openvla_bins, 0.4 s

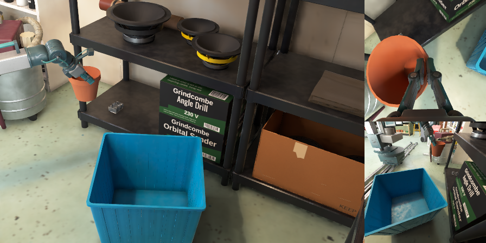R -395 -179 1758, 39 39 83, 49 67 -55, 4. Base. Camera 1264, 6 -81 -58

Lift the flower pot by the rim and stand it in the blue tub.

128 128 128 128 128 128 0 129 90 128
